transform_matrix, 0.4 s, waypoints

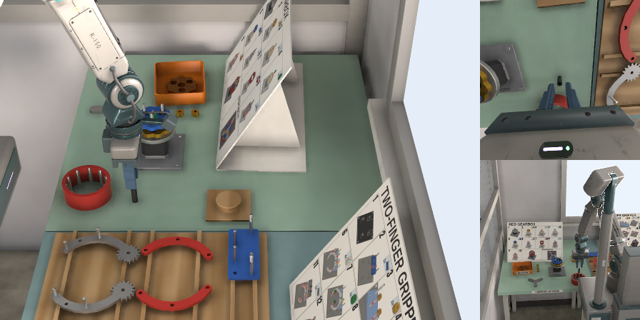R 400 173 57, 0 0 -100, 1 -100 0, 22. Base. Camera 631 -1023 1104, -1 77 -64, 100 1 0
matrix: 1.000 0.013 0.005 0.400 0.013 -1.000 0.000 0.173 0.005 0.000 -1.000 0.057; gripper: 0.022
base: 0.000 0.000 0.000

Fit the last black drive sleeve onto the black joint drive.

matrix: 1.000 0.013 0.005 0.400 0.013 -1.000 0.000 0.173 0.005 0.000 -1.000 0.036
